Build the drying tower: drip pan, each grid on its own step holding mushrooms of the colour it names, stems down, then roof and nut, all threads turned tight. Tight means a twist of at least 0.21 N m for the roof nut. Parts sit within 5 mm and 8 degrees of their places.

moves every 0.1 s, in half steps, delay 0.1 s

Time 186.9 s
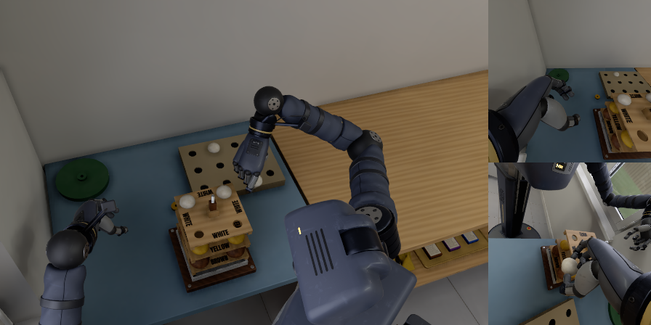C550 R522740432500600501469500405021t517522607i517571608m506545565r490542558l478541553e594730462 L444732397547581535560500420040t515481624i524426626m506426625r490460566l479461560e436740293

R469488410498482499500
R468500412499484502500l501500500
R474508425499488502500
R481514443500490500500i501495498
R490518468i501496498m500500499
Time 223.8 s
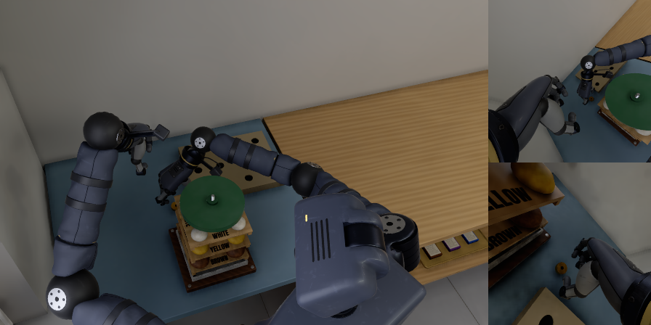C550 R468791453500600500417500444028t516517606i516577607m506543574r490540566l479539560e560746443 L454708425516599495496496400024t516480606i516426608m506457574r490460566l479461560e435711344

R502500501 L417482517
L428490514
L450498509
L471502505
hold
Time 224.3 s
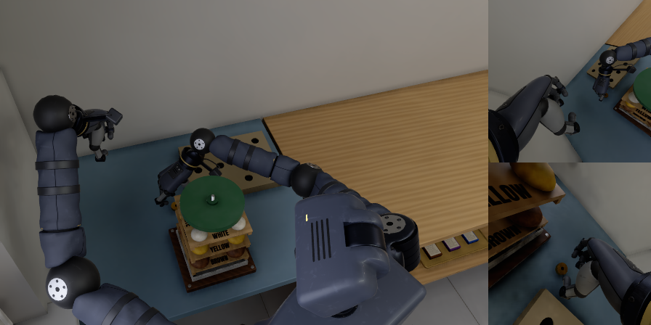C550 R468791453500600500417500444028t516517606i516577607m506543574r490540566l479539560e560746443 L435705429516599495496496400024t516480606i516426608m506457574r490460566l479461560e437705346

L497500501
hold
L500500500
hold
R500508500
R500518500
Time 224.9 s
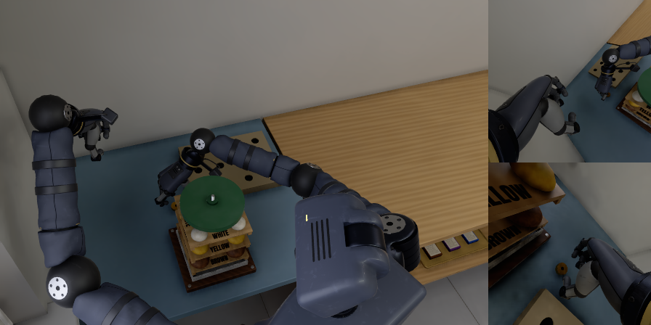C550 R468791454500600500417500444028t516517606i516577607m506543574r490540566l479539560e560746443 L434705429515599496496496400024t516480606i516426608m506457574r490460566l479461560e437705346

R501530498
R501536498
R500532500
R500522500
R498512499
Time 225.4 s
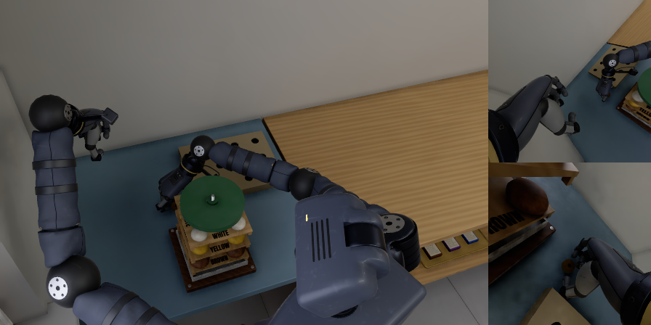C550 R468799454500600500417500444028t516517606i516577607m506543574r490540566l479539560e560749441 L434705429515599496496496400024t516480606i516426608m506457574r490460566l479461560e437705346

R500508500
R500504500
hold
R501500498
Rt500504500i500496500
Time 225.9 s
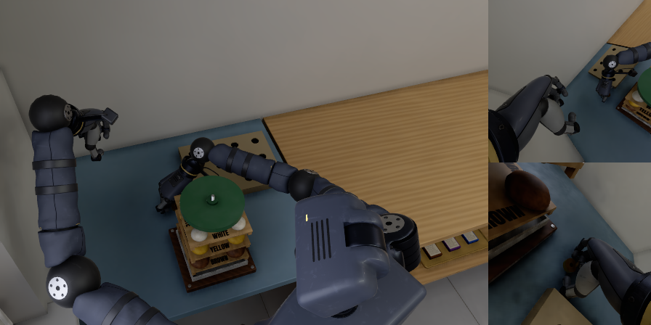C550 R468800453500600500417500444028t516517606i516577607m506543574r490540566l479539560e559749441 L434705429515599496496496400024t516480606i516426608m506457574r490460566l479461560e437705346

Rt501512500i501488500
Ri501488500
Ri501489500
Rt500498500i500500499
Rt500496499i501498498m500500499r500500499l500500499
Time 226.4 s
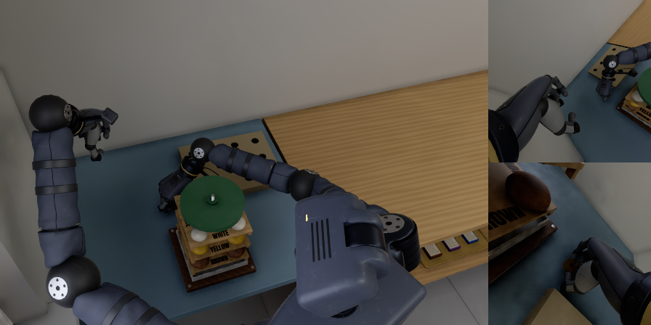C550 R468800453500600500417500444014t517525607i517566608m506543574r490540566l479539560e560749441 L434705429515599496496496400024t516480606i516426608m506457574r490460566l479461560e437705346

Rt500499498i501496497m500500497r500500497l500500497
Rl501500497
Rt501504499i501494499m500500497r500500497
Rt501505499m500500497r500500497l501501498
Ri500495499m500500497l500500498
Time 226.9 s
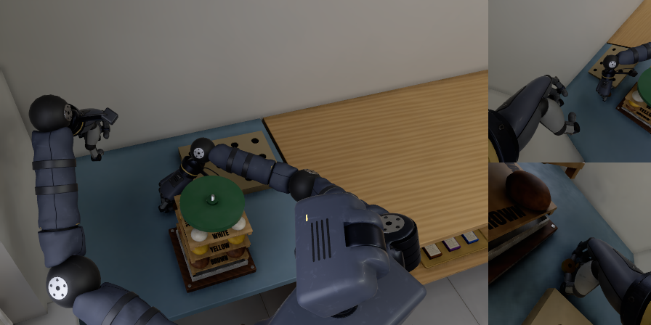C550 R468801453500600500417500444012t517526606i518562606m506544570r490540562l479540556e560749441 L434705429515599496496496400024t516480606i516426608m506457574r490460566l479461560e437705346

Rt500505499i500495499m500500497r500500497l500500498
Rt500504499i500495499m500500497l500500498
Rt500502500i500498500r500500498
Rt500498501i499504501m500500501r500500501l500500501
Rt499493501i498514502m500501504r500500502l500500503
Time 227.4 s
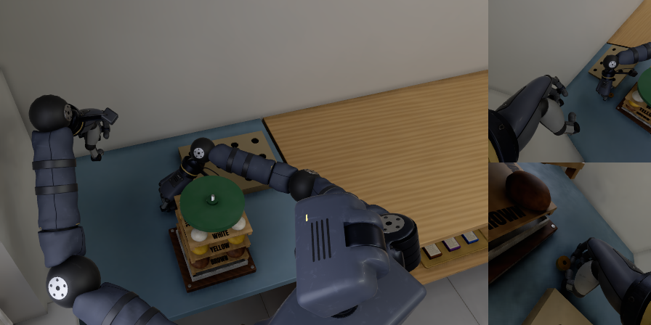C550 R468801453500600500417500444005t517530605i519557606m507543566r490540559l479540554e560749441 L434705429515599496496496400024t516480606i516426608m506457574r490460566l479461560e437705346

Rt499490502i498518502m500500504r500501505l500499503
Rt498490502i498514501m500500506r500500505l500500502
Rt499493501m500500505r500501503l500500502
Rr500500502
Rl500500502
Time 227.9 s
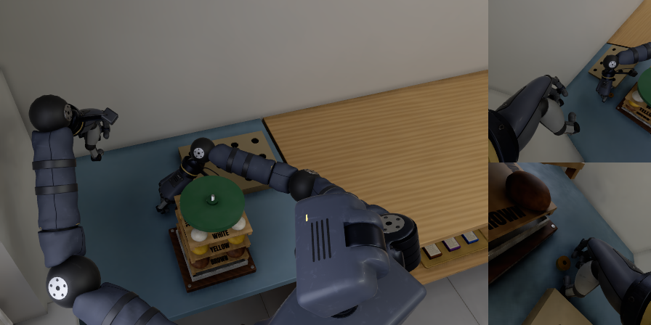C550 R468801453500600500417500444028t516518607i516576608m507544574r491540565l478539558e560749441 L434705429515599496496496400024t516480606i516426608m506457574r490460566l479461560e437705346

Rt501500500
hold
Rl501500501
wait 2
R501498498500492500500
R505498496500484500500
R507496493500478500500
R510498492500474500500
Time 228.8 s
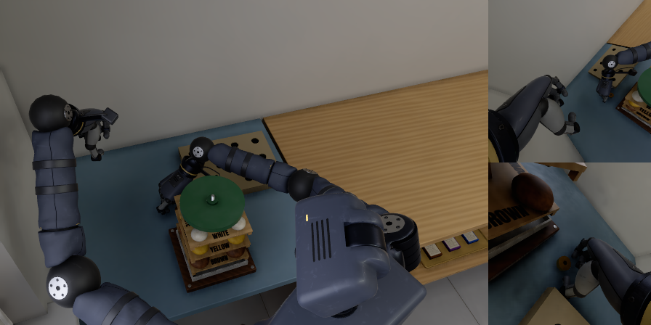C550 R469800453500600500422500438027t516518607i516576608m507544574r491540566l479539560e558748441 L434705429515599496496496400024t516480606i516426608m506457574r490460566l479461560e437705346

R508498491500470500500
R508500491500470500500
R507502493500476500500
R506502494501482498500
hold
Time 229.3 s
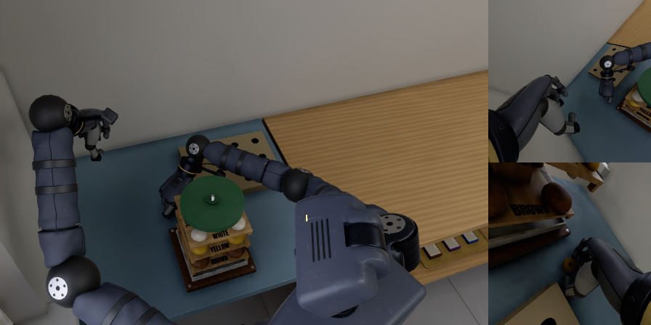C550 R471800451499600500440500420027t516518607i516576608m507544574r491540566l479539560e553746439 L434705429515599496496496400024t516480606i516426608m506457574r490460566l479461560e437705346

R501500498500498500500
hold
Rt501509500i501492500
Rt501512499i501488500
Ri502488500
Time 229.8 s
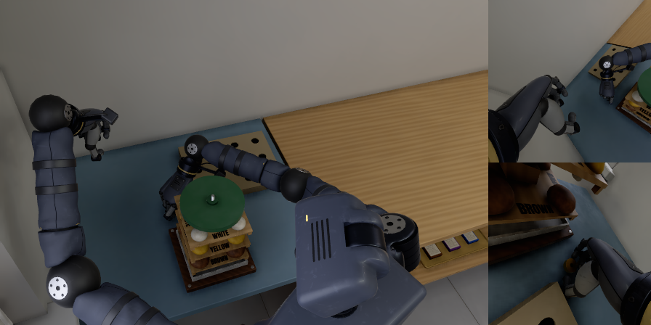C550 R471801450500600500442500419020t517522607i517572608m507544574r491540566l479539560e553746439 L434705429515599496496496400024t516480606i516426608m506457574r490460566l479461560e437705346

Ri501495500
Rt499494500i500499499
Rt499496499i500497498m500500498r499500499l500500499
Rt500500498i501495497m500500497r500500497l500500497
Rt500505499i501493498m500500497r500500497
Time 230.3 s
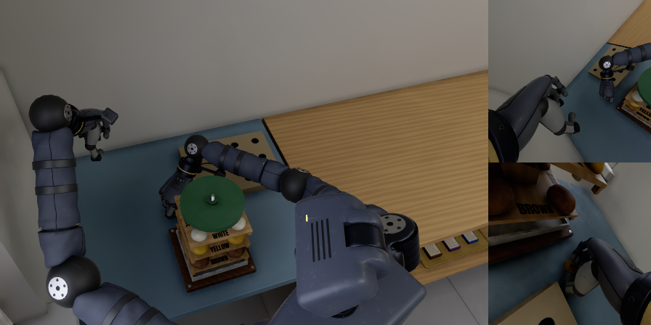C550 R471801450500600500442500419016t516523606i518565607m507544573r490540565l479539559e553746439 L434705429515599496496496400024t516480606i516426608m506457574r490460566l479461560e437705346

Rt501505499m500500497r500500497l501500497
Rt501505499i501494499m500500497r500500497
Ri501493498m500500497r500500497l501501498
Rm500500497r500500497l500500498
Rt499503498m500500497l500500498
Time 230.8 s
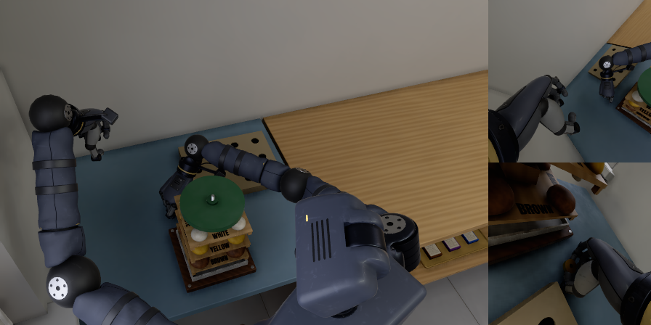C550 R471800450500600500442500419013t518527607i518564608m507544568r490540560l479540555e553746439 L434705429515599496496496400024t516480606i516426608m506457574r490460566l479461560e437705346

R500498500m500500497r500501498l500500498
R500492500
R500482500m500501497r499501498l500501498
R500470500
R499456497500498500500
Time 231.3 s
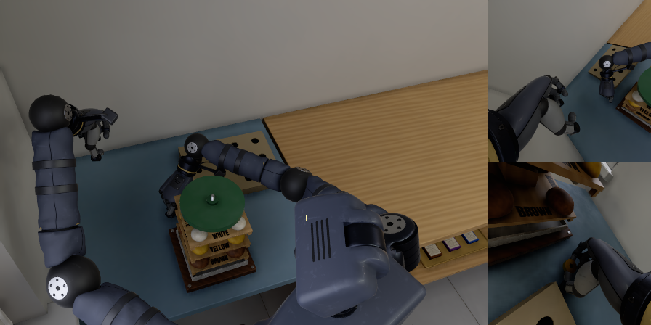C550 R471798450500600500442500419013t518527606i517564608m507545563r490541557l479540552e554745440 L434705429515599496496496400024t516480606i516426608m506457574r490460566l479461560e437705346

R501440491r500502499l500501499
R498426485500496500500e503470518
R495412478500492500500
R494404475500490500500
R495400471498490499500
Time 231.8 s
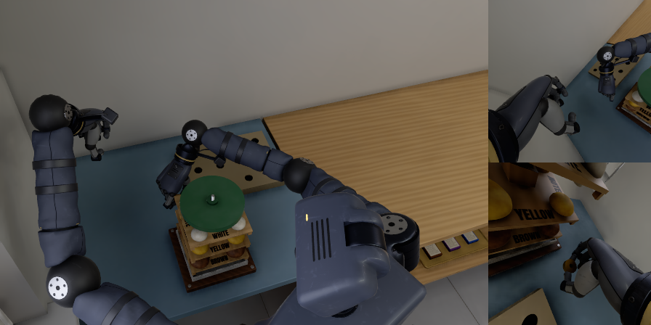C550 R471778447500600500445500416013t518527606i517564608m507545563r490542556l478542551e554737444 L434705429515599496496496400024t516480606i516426608m506457574r490460566l479461560e437705346

R493398470498490499500
R494398472500490500500
R495398471500490500500
R495398471498492499500e477442500
R495398471498492499500e480426502
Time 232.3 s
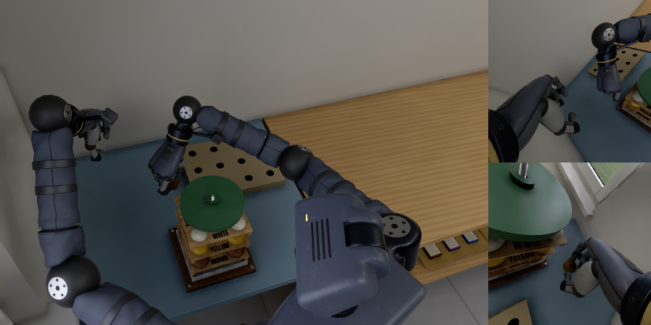C550 R469750439499600500453500411013t517527606i517564608m507545563r490542556l478542551e548724444 L434705429515599496496496400024t516480606i516426608m506457574r490460566l479461560e437705346

R495400471500490500500e480424497
R503408469500490500500e489432498
R519426465500490500500e506452506
R541448464500490500500e531468522 Le500498500
R566472461500490500500t498502499i502491496e553496533
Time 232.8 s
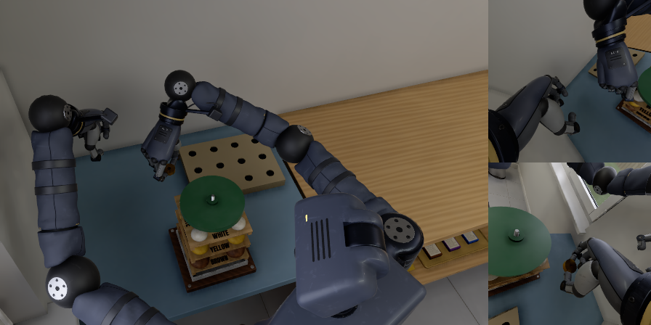C550 R471726430500600500462500408013t517527606i517564608m507545563r490542556l478542551e549709446 L434705429515599496496496400024t516480606i516426608m506457574r490460566l479461560e437705346

R583490457498492499500e562516536
R589500456498492499500
R584508460498492499500
R568512467498494499500
R545518476498496499500
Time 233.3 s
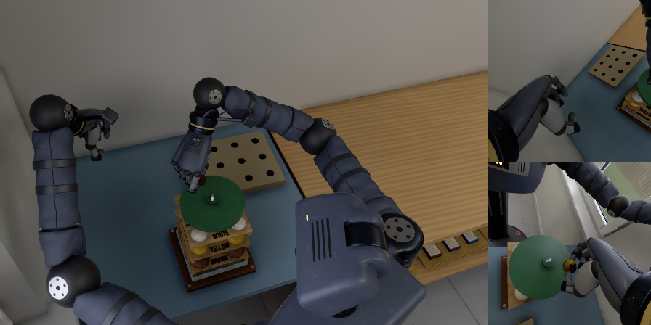C550 R492725419500600501469501405013t516526607i518564608m507545563r490542556l478542551e565714454 L434705429515599496496496400024t516480606i516426608m506457574r490460566l479461560e437705346

R522520488
R508518495498498499500
R503512499
R500508500
hold
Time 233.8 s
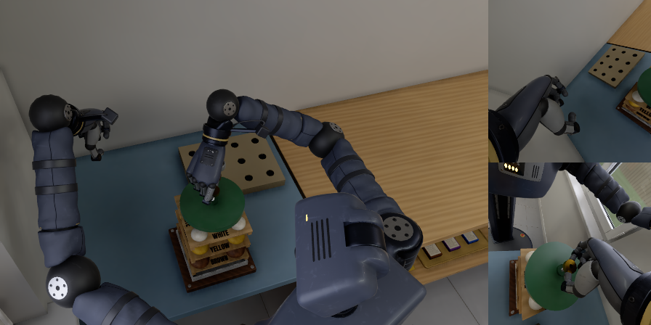C550 R497729416500600500471500404013t516526607i518564608m507545563r490542556l478542551e568718455 L434705429515599496496496400024t516480606i516426608m506457574r490460566l479461560e437705346

hold
hold
R502502501
R502504501
R502506501t500503498i501492496
R500506500
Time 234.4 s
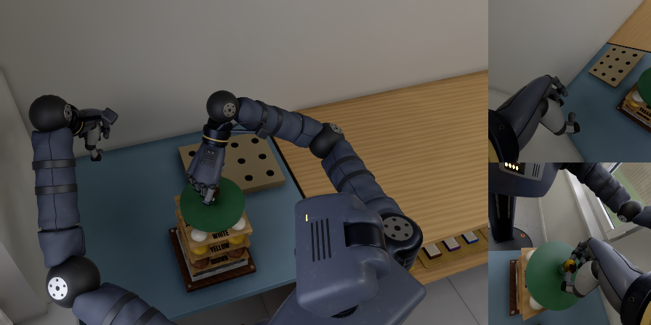C550 R497730416500600500471500404013t516526607i518564608m507545563r490542556l478542551e568718455 L434705429515599496496496400024t516480606i516426608m506457574r490460566l479461560e437705346

R500506500
R501508498
hold
hold
hold
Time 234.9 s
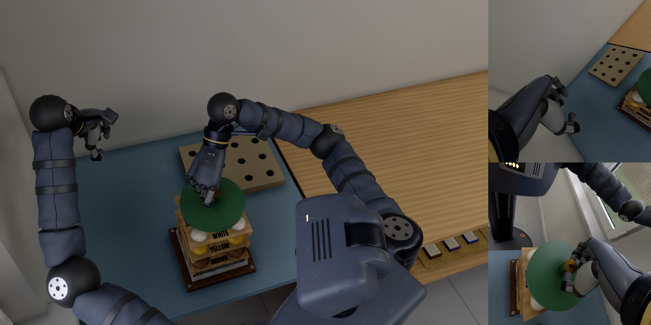C550 R497732416500600500471500404013t516526607i518564608m507545563r490542556l478542551e569719455 L434705429515599496496496400024t516480606i516426608m506457574r490460566l479461560e437705346

hold
hold
hold
hold
R502498501
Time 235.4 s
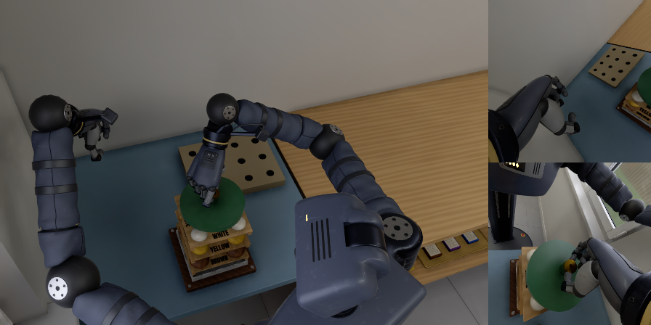C550 R497732416500600500471500404013t516526607i518564608m507545563r490542556l478542551e569719455 L434705429515599496496496400024t516480606i516426608m506457574r490460566l479461560e437705346

hold
hold
R502502501500516500500t501505497i502490496m500500501l500500501
R502506501500532500500t502511494i503485492r500500501e530498509
R504508500500538500500t502516492i504481489
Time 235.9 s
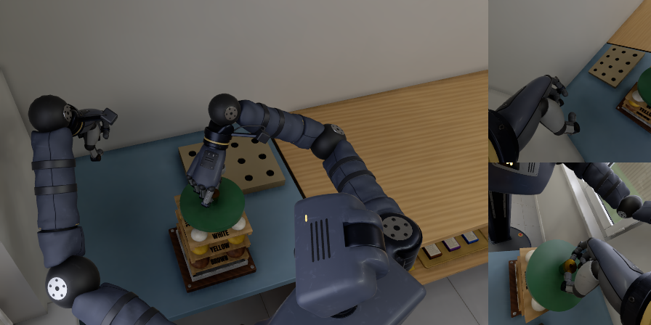C550 R497733416500600500460500408012t517527607i519564608m507545563r490543556l478542551e572719456 L434705429515599496496496400024t516480606i516426608m506457574r490460566l479461560e437705346

R503506499500538500500
R503504499500538500500i504481490r500501499
R503502499500538500500i504482490m500500499
R503502499500538500500l501500499
R506500499500534500500t501511496i503486493
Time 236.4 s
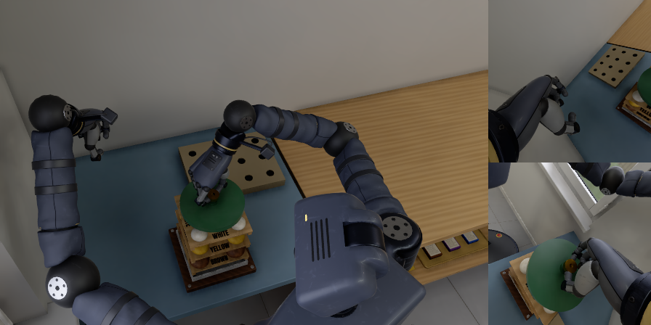C550 R497734417501600500430500429012t516528607i518564607m507545563r490543556l478542551e579719457 L434705429515599496496496400024t516480606i516426608m506457574r490460566l479461560e437705346

R507498500500522500500t500504498i501495498m500500501l500500501
R510496504t501499500i499500500m500500501l499500501
R515496507t501497500i500501500
R517496511t500495500i500501499
R520496513t499495500i500500498
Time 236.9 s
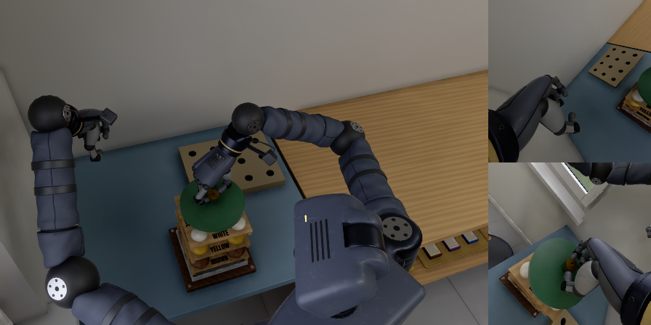C550 R499733417501600500423500436018t516525607i517572610m507545564r490543556l477542552e583718458 L434705429515599496496496400024t516480606i516426608m506457574r490460566l479461560e437705346

R520496517500498500500t499490501i499507497m500499505r500500503l501498502
R510496525500488500500t498488506i499510504m500498507r500498506l501499502
R500498533499478502500t499491505i499507504m500499507r500496505l501498505
R498500537499472502500i499502504m500500505r500498505
R501502536500472500500i500497502m500500504r500501503l500500503
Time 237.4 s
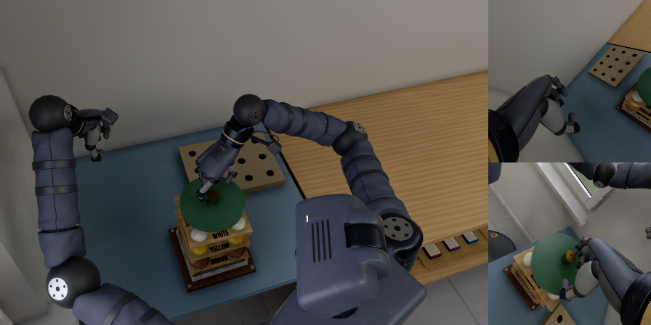C550 R500732424500600500433500426040t514512612i514590613m507543572r490540562l478539556e583719458 L434705429515599496496496400024t516480606i516426608m506457574r490460566l479461560e437705346

R509502531500472500500i501494501r500501503l501500502
R517502525500472500500i501492501r500500502e496498500
R522500514500470500500i502491500l501500502e496496500
R524500503502470501500i502492499r500499501e496498500
R520502491501470498500l500500501
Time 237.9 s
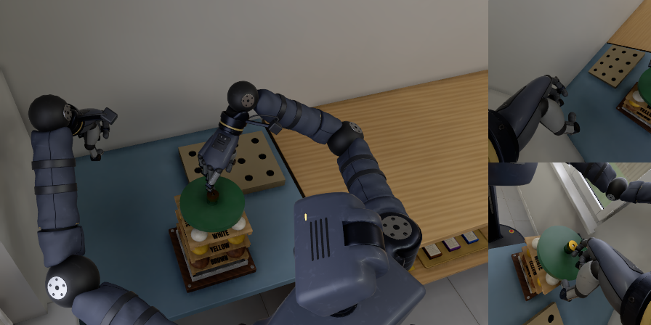C550 R503732430499600499453499412035t515512612i515580614m507543574r490540565l479539559e582719458 L434706429515599495496496400024t516480606i516426608m506457574r490460566l479461560e437705346

R512504481501470498500
R504504474501474498500i501501500
R496504472501482498500i500504500
R488504469i500505501
R480504471503496499500i499507501
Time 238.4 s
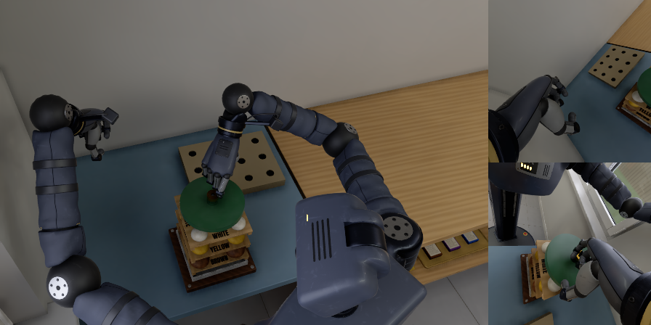C550 R504732424500600499470499404034t514511612i517577613m507543574r490540566l479539560e577719457 L435705429515599496496496400024t516480606i516426608m506457574r490460566l479461560e437705346

R472504480t501500500i499507501
R468502492500500500500i498505500
R468500506i498503500
R472500518i498499500
R482502529i498497500
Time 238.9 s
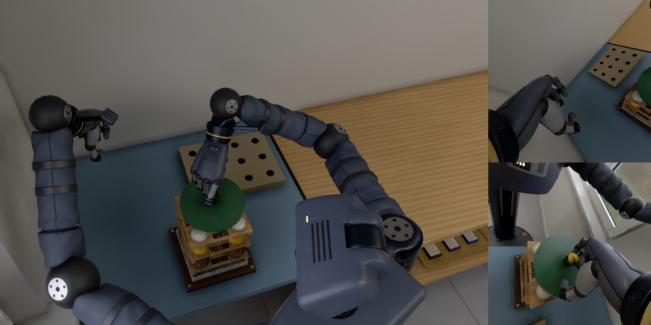C550 R497732422500600500471500404039t515512612i515588614m507543574r490540566l479539560e570719455 L434705429515599496496496400024t516480606i516426608m506457574r490460566l479461560e437705346

R496502533i499495500
R510500532i500493499
R519500530i501491499
R530500521i501490499
R535500508e532496508
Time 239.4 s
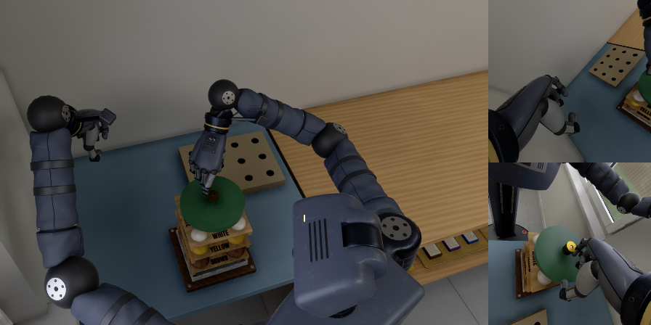C550 R499732430500600500470500405036t515511612i515581613m507543574r490540566l479539560e573719456 L434706429515599496496496400024t516480606i516426608m506457574r490460566l479461560e437705346

R533500492e526496507
R524502480e517506503
R514504471i500503501e509510501
R502504466i500504501e498506499
R492506467i500506501e489498498
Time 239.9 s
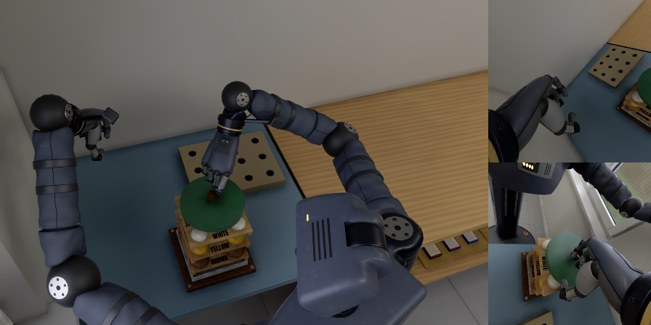C550 R505732425500600499471499404033t515511612i516576612m507543574r490540566l479539560e578719457 L434705429515599496496496400024t516480606i516426608m506457574r490460566l479461560e437705346

R482506472i499507501e483498497
R472502480i498508501e475500494
R466500491
R465502507i497504500
R471502520
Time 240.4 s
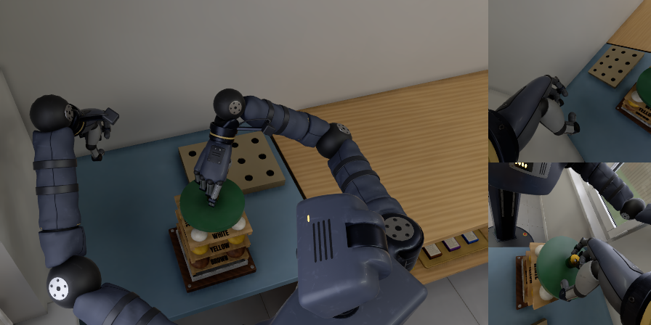C550 R499733421500600500472500404039t515511612i515588614m507543574r490540566l479539560e572719455 L434705428515599496496496400024t516480606i516426608m506457574r490460566l479461560e437705346

R485500528i499497500
R496500528i500495500
R502500520i500494500
Ri501493499
Ri501492499
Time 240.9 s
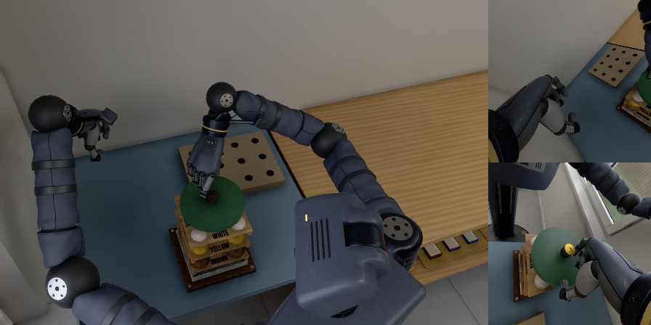C550 R496733427500600500471500404038t515511612i514587614m507543574r490540566l479539560e570718455 L434705429515599496496496400024t516480606i516426608m506457574r490460566l479461560e437705346

Ri501492499
hold
hold
Ri501495500
hold
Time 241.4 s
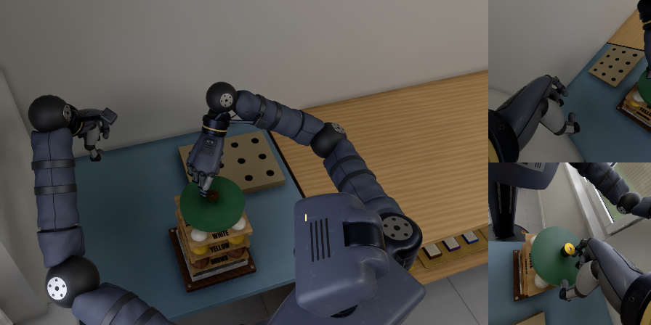C550 R496733427500600500470500404036t515511612i515582613m507543574r490540566l479539560e570718455 L434705429515599496496496400024t516480606i516426608m506457574r490460566l479461560e437705346

R514498508i501496500
R522500518
R530500516i501498499
R532500508
R530502493i501502500
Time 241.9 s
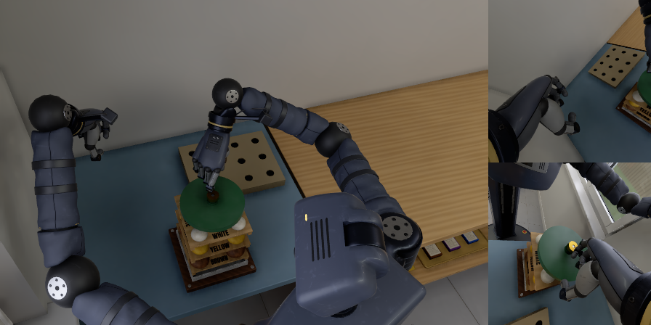C550 R501732430500600500470500404034t515512612i515577612m507543574r490540566l479539560e575719456 L434705429515599496496496400024t516480606i516426608m506457574r490460566l479461560e437705346

R525504483i500503501
R514504473i500505501
R504504467i500506501
R492504467i500507501
R481504470i499507502e485492498
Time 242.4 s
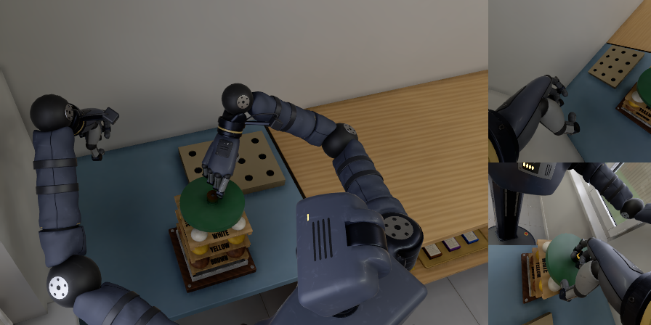C550 R505732424500600499471499404035t515511612i517580613m507543574r490540566l479539560e577720457 L435705429515599496496496400024t516480606i516426608m506457574r490460566l479461560e437705346

R473504479i498506501e479492496
R469500490
R466500505i497502500
R471500517i498499500
R484502525i499496500
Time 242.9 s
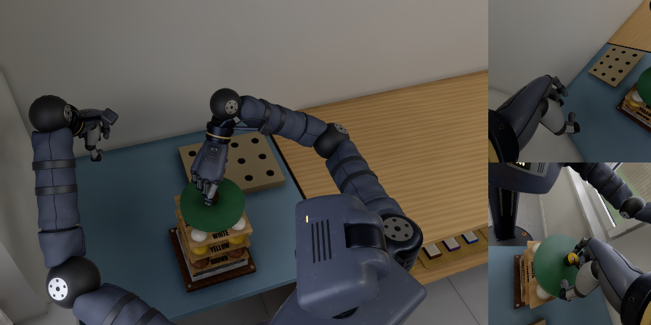C550 R497733423500600500471500404039t515512612i514588614m507543574r490540566l479539560e570719455 L434705429515599496496496400024t516480606i516426608m506457574r490460566l479461560e437705346

R497500531i500495500
R509500531i500494499
R518500528i501492499
R529500518i501491499
R535500508i501493499
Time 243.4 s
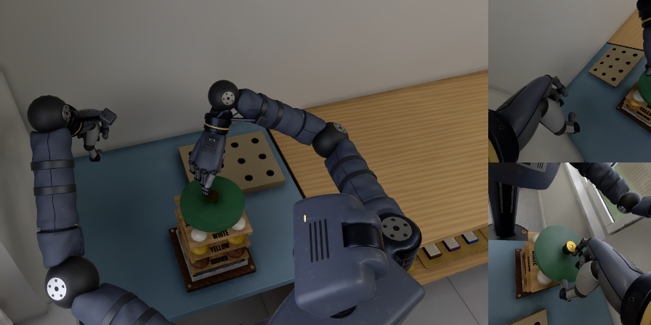C550 R498733430500600500470500405036t515511612i514583613m507543574r490540566l479539560e573718456 L434706429515599496496496400024t516480606i516426608m506457574r490460566l479461560e437705346

R535500493
R529502480
R515504472i500502501
R503504469i500503501
R492504467i500505501
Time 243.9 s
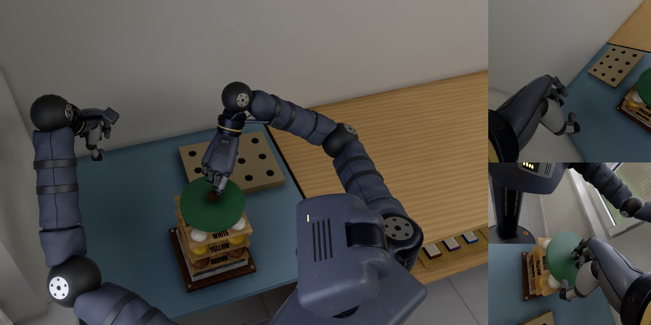C550 R505732426500600499471499404033t515511612i516576612m507543574r490540566l479539560e577720457 L435705429515599496496496400024t516480606i516426608m506457574r490460566l479461560e437705346

R481506470i499507501
R473504479i498508501
R466502491i498507501e477490495
R464500506i497505501
R471502517
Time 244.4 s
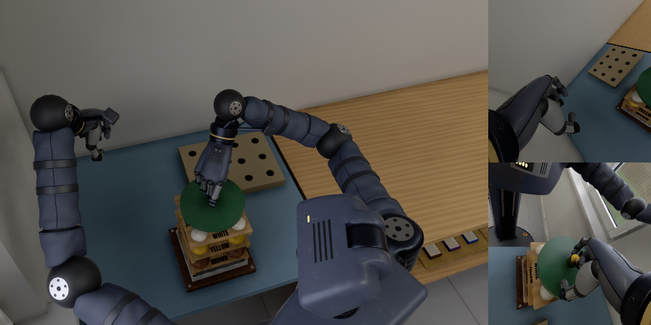C550 R499733421500600500472500404039t515511612i515587614m507543574r490540566l479539560e572719456 L434705428515599496496496400024t516480606i516426608m506457574r490460566l479461560e437705346

R483502527i498497500
R495500530i500496500
R509498531i500494499
R518498528i501492499
R528500520i501491499
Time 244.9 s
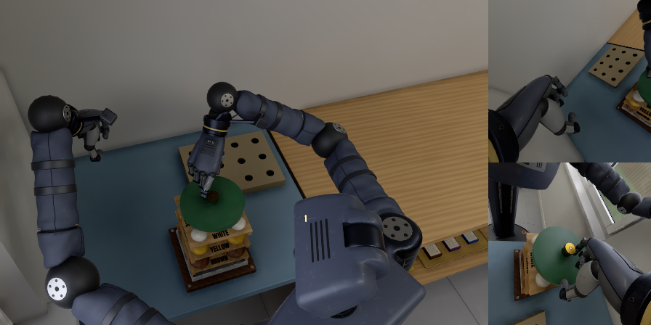C550 R497733429500600500470500404038t515511612i514586614m507543574r490540566l479539560e572718456 L434706429515599496496496400024t516480606i516426608m506457574r490460566l479461560e437705346

R535500508i501493499
R535500493i501495500
R529502480
R518504471i500501501
R504504467i500503500
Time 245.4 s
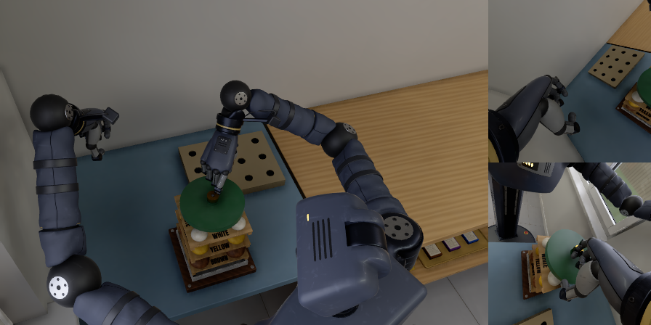C550 R505733427499600500471499404033t515511612i515576613m507543574r490540566l479539560e578720457 L435705429515599496496496400024t516480606i516426608m506457574r490460566l479461560e437705346

R495504462i500505501
R489504460i499506501
R475504475i498506501
R465500495i499504500
R469500512i500501500
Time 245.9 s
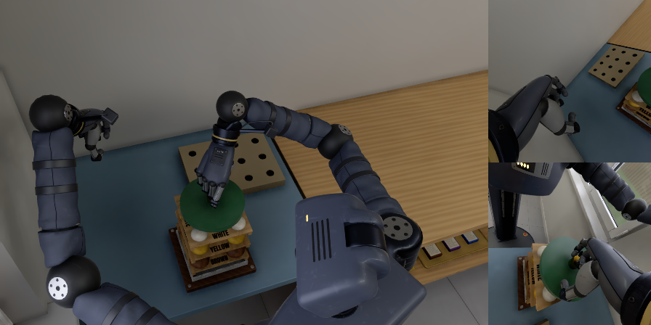C550 R500733420500600500471500404038t515511612i515585614m507543574r490540566l479539560e573720456 L434705429515599496496496400024t516480606i516426608m506457574r490460566l479461560e437705346

R476500523e483488497
R484500530i500497500
R491500537i500494499
R501500540i500493499
R511498540i501492499
